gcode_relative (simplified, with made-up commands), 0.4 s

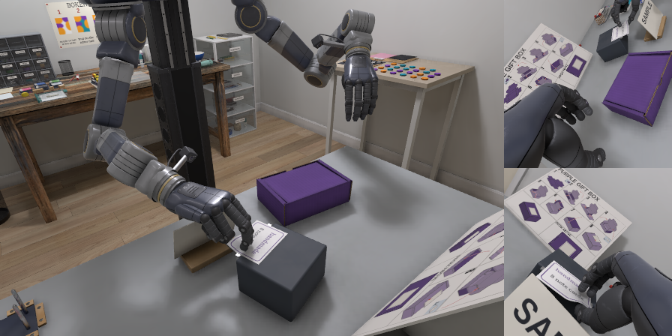R 650 -254 85, 48 22 -85, 77 35 53, 16, tips 15 31 124, 24 62 125, 6 62 125, -10 40 66, -22 40 59. L 528 178 178, 10 -10 -99, -70 70 -14, 50, tips 15 -14 124, 21 -79 125, 4 -79 125, -12 -80 121, -28 -82 109. Base. Camera 1013 -469 473, -71 50 -50, 59 80 -5

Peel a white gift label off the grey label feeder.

T1 G91 G1 X-2.5 Y-1.0 Z1.8 A0.0 B0.0 C0.0 S3.9
T1 M100 (thumb) 0.2 4.8 0.4
T1 M100 (index) 0.0 -5.5 0.0
T1 M100 (middle) 0.0 -5.8 0.0
T2 G91 G1 X0.0 Y0.0 Z0.0 A0.0 B0.0 C0.0 S50.1
